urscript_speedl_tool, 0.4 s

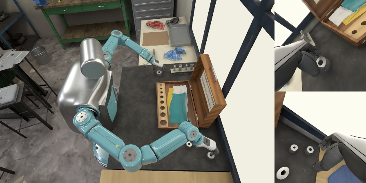R 251 887 299, 0 100 0, 95 0 -31, 60, tips 15 10 124, 21 85 125, 4 84 125. L 68 974 996, 0 100 0, -100 0 6, 36, tips 15 -24 124, 22 -74 125, 4 -76 125. Base. Camera 1005, -9 77 63, 99 12 0

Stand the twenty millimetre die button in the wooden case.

speedl(in_tool([0.000, 0.000, 0.000, 0.00, 0.00, 0.00]), a=5) # right
rq_move(96) # right
set_thumb([0.000, 0.000, 0.000]) # right
set_index([0.000, 0.000, 0.000]) # right
set_middle([0.000, 0.000, 0.000]) # right
speedl(in_tool([0.000, 0.000, -0.010, 0.00, 0.00, 0.00]), a=5) # left
rq_move(201) # left
set_thumb([0.000, -0.004, -0.003]) # left
set_index([-0.001, 0.006, -0.003]) # left
set_middle([0.000, 0.005, -0.001]) # left
set_base([0.000, 0.000, 0.000])
